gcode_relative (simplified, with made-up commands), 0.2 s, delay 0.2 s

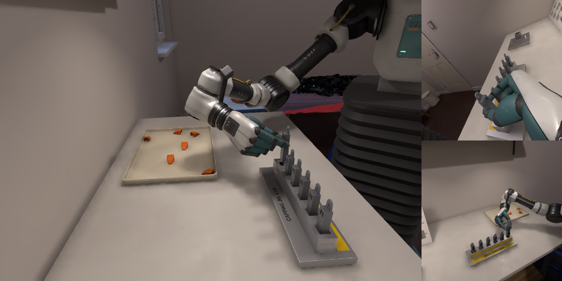R 488 -220 107, -54 73 -41, 80 60 2, 5, tips 15 32 124, 16 60 126, 7 45 63, -10 43 56, -22 42 51. Base. Camera 993 -53 366, -72 -53 -44, -58 82 -4

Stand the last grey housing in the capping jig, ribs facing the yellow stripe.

G91 G1 X0.5 Y-0.2 Z-12.7 A0.1 B0.0 C-0.5 S0.0
